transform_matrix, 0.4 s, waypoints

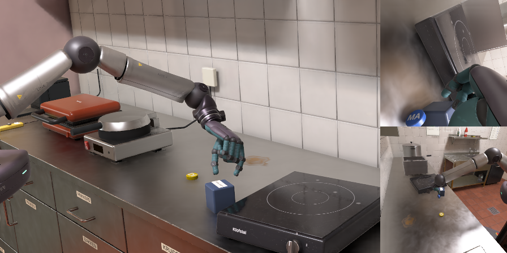R 668 245 81, -12 -43 -89, 93 -36 5, 30, tips 15 15 125, 15 78 125, 6 43 74, -10 40 66, -22 39 60. Camera 929 -1368 648, -21 94 -26, 98 19 -9
matrix: 0.345 0.931 -0.117 0.668 0.826 -0.361 -0.433 0.245 -0.445 0.052 -0.894 0.081; gripper: 0.030; thumb: 0.015 0.015 0.125; index: 0.015 0.078 0.125; middle: 0.006 0.043 0.074; ring: -0.010 0.040 0.066; little: -0.022 0.039 0.060

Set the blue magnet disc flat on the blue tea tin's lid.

matrix: 0.508 0.834 -0.216 0.665 0.657 -0.538 -0.528 0.255 -0.557 0.126 -0.821 0.053; gripper: 0.031; thumb: 0.015 0.015 0.124; little: -0.021 0.039 0.060
